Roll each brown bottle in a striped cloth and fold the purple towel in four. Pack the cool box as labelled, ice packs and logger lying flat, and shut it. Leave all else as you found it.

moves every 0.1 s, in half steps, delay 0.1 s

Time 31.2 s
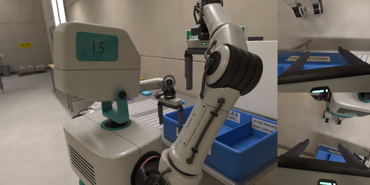C517 R557555410500600500434500575128e548524345 L539634507500600500434500575128e465578512

hold
E510504
E534514
E568529
E599542
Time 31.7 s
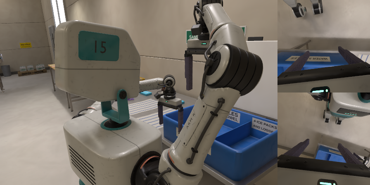C517 R557555410500600500434500575128e548524345 L539634507500600500434500575128e465578512

E620551
E624552
E611547
E582535
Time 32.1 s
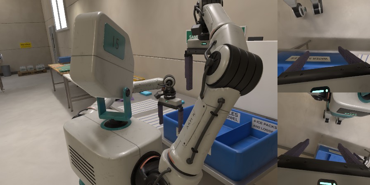C517 R558555410500600500434500575128e548524345 L539634507500600500434500575128e465578512

hold
hold
hold
hold
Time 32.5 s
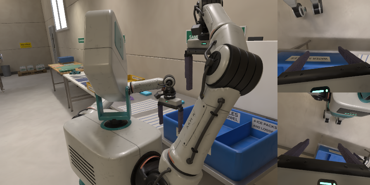C517 R558555410500600500434500575128e548524345 L539634507500600500434500575128e465578512

hold
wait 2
L476476495
L453452491
L443440489
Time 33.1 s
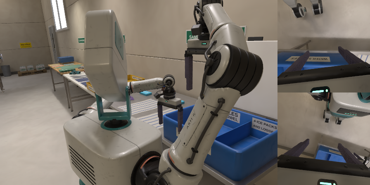C517 R558555410500600500434500575128e548524345 L537632506500600500434500575128e463577512

L443442489
L445444489e456472503
L445444489e452458497
L443444489e449450491
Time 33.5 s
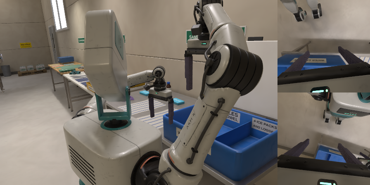C517 R558555410500600500434500575128e548524345 L525619504501600500434500575128e453572514

L443444487e451456489
L445444489e453460487
L445442489e451456483
L445442489e453460481
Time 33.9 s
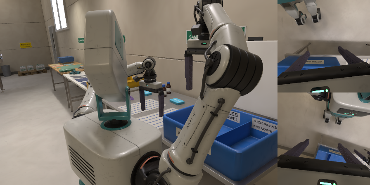C517 R558555410500600500434500575128e548524345 L513607502500600500434500575128e442562512

L443444489e455466481
L445444489e455466477
L445444489e454464473
L445444489e461474478
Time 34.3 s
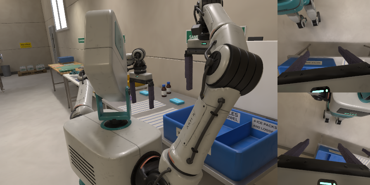C517 R558555410500600500434500575128e548524345 L501594500500600500434500575128e431554507

L447446489e469488486
L468468494e484494493
L490490499
hold
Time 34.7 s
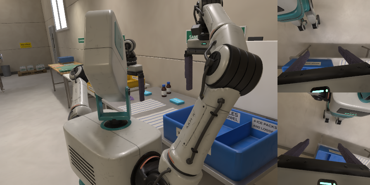C517 R557555410500600500434500575128e548524345 L490584498501600500434500575128e423551504

hold
hold
hold
B500500502
B500500508
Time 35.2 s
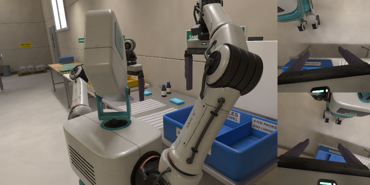C517 R557555410500600500434500575128e548524345 L490584498500600500434500575128e424550504

B500500517
B500500527
B500500536
L498500500 B500500544
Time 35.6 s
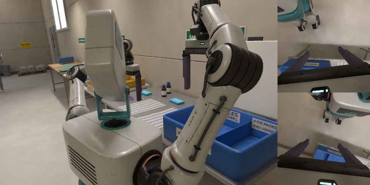C517 R556555414500600500431500572128e550524349 L485584499500600500431500572128e418550502

R498500502 B500500551
B500500558
B500500564
L498500500 B500500570
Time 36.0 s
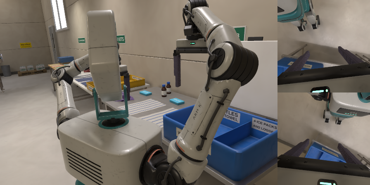C517 R551555428500600500421500561128e555524362 L468584500500600500421500561128e401550493

B500500574
B500500577
B500500579
B500500581
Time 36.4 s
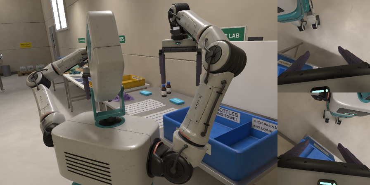C517 R540555446500600500409500542128e558524382 L443584497500600500409500542128e379551475

B500500581
B500500580
R500500500 B500500578
B500500575
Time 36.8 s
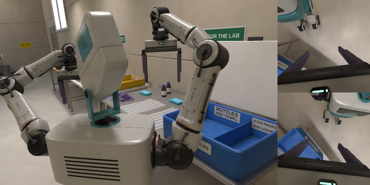C517 R523555462500600500402500518128e557524405 L416584488500600500402500518128e360551451

B500500570
B500500565
B500500560
B500500553
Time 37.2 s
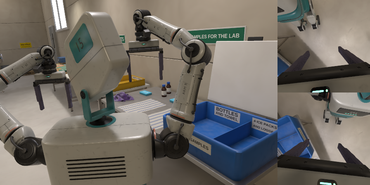C517 R506555472500600500400500496128e551524424 L396584475500600500400500496128e349551427

B500500546
L501500502 B500500538
B500500529
R503500501 L501500502 B500500520
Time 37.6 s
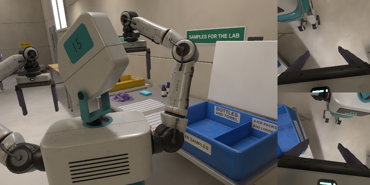C517 R493555477500600500402500482128e545524435 L384584463500600500402500482128e345551409

B500500511
L501500502 B501500503
B505500500
B510500500
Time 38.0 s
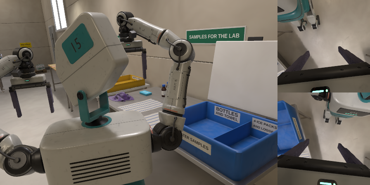C517 R490555478500600500402500478128e543524438 L381584460500600500402500478128e344550405

B516500500
B522500500
B527500500
B532500500
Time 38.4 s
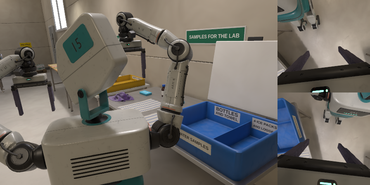C517 R489555484500600500402500478128e542524445 L380584467500600500402500478128e343550411

B537500500
B542500500
B547500501
B551500501
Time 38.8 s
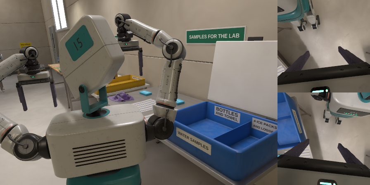C517 R485555500500600500402500478128e538524460 L376584482500600500402500478128e339550427

B555500500
B558500500
B561500500
B564500500
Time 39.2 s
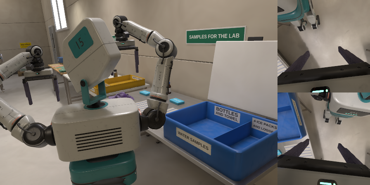C517 R480555523500600500402500478128e533524484 L371584505500600500402500478128e334550450

B567500500
B570500501
B571500501
B572500500
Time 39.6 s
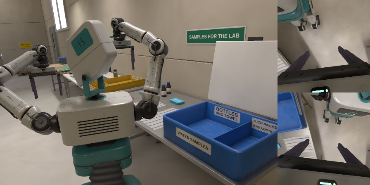C517 R473555552500600500402500478128e526524512 L364584534500600500403500478128e327550478

B573500500
B574500500
B573500501
B573500501
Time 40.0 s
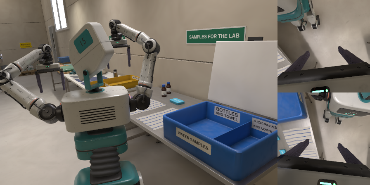C517 R466555583500600500403500478128e519524544 L357584565500600500403500478128e320550509

B572500500
B570500500
B568500500
B567500500
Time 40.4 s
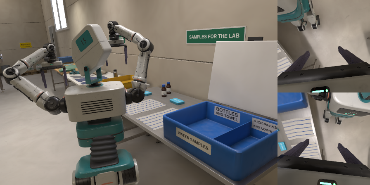C517 R459555614500600500403500478128e512524575 L350584596500600500403500477128e313550540

B564500500
B561500501
B557500501
B554500500
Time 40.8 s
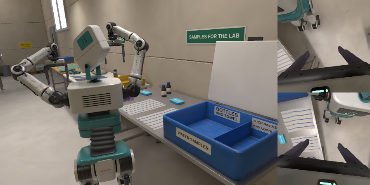C517 R452555642500600500403500478128e505524602 L343584624500600500403500477128e307550568

B550500500
B545500500
B541500500
B536500500
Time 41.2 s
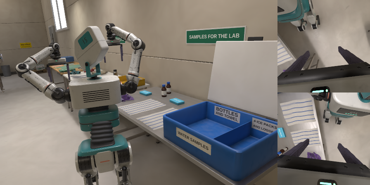C517 R447555664500600500403500477128e500524624 L338584646500600500403500477128e301550589

B531500500
B525500500
B520500500
B515500501
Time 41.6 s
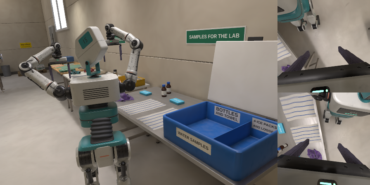C517 R444555677500600500403500477128e497524638 L335584659500600500403500477128e298550603

B509500501
B503500500
B500500495
B500500489
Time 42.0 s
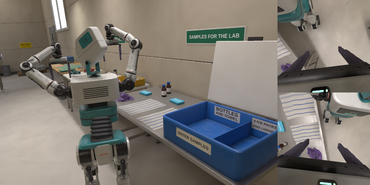C517 R443555682500600500403500477128e496524642 L334584663500600500403500477128e297550607

B500500481
B500500473
R502500499 L503500501 B500500465
B501500458
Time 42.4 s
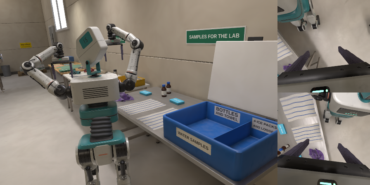C517 R447555680500600500402500483128e499524638 L338584668500600500402500483128e298550613

R503500500 B501500451
B500500445
B500500439
B500500434
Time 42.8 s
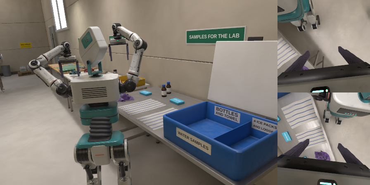C517 R460555675500600500400500497128e505524626 L350584679500600500400500497128e303550631

L501500501 B500500429
B500500426
R501500498 B500500423
B500500420
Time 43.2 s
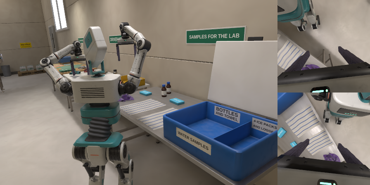C517 R478555665500600500402500518128e510524607 L371584692500600500402500518128e315550655

B500500418
B500500418
B500500418
B500500419
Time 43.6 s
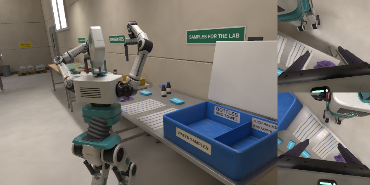C517 R494555648500600500409500542128e512524584 L397584701500600500409500542128e334550680

B500500420
B500500423
B500500426
B500500430
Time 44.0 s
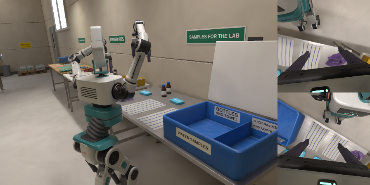C517 R506555628500600500422500563128e507524562 L425584703500600500422500563128e358550698

B500500434
B500500439
B500500445
B500500452
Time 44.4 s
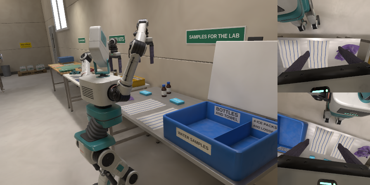C517 R512555610500600500437500577128e500524545 L448584700500600500437500577128e381550708

L498500500 B500500458
R498500502 B500500465
B500500473
B500500481
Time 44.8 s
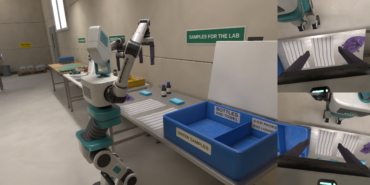C517 R513555598500600500447500585128e493524535 L462584695500600500447500585128e397550713

L499500502 B500500489
R501500502
hold
hold
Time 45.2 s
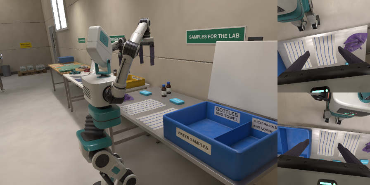C517 R514555595500600500451500587128e491524533 L465584694500600500451500587128e401550713

hold
hold
E488504
E463512
E428522
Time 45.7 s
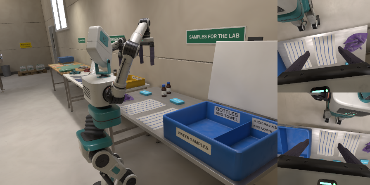C517 R514555595500600500451500587128e491524533 L465584694500600500451500587128e401550713

E398532
E379537
E378538
E394533
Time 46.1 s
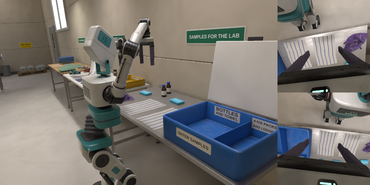C517 R514555595500600500451500587128e491524533 L465584694500600500451500587128e401550713

E425523
hold
hold
hold
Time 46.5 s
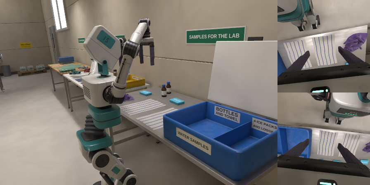C517 R514555595500600500451500587128e491524533 L465584694500600500451500587128e401550713

hold
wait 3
E492499
E469496
E435490
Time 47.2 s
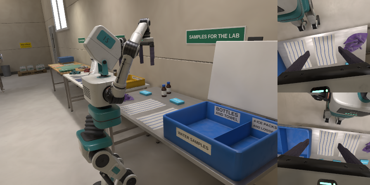C517 R514555595500600500451500587128e491524533 L465584694500600500451500587128e401550713

E403485
E382481
E377481
E389483
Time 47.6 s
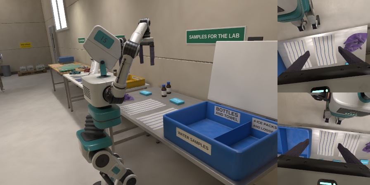C517 R514555595500600500451500587128e491524533 L465584694500600500451500587128e401550713

E417487
hold
hold
hold
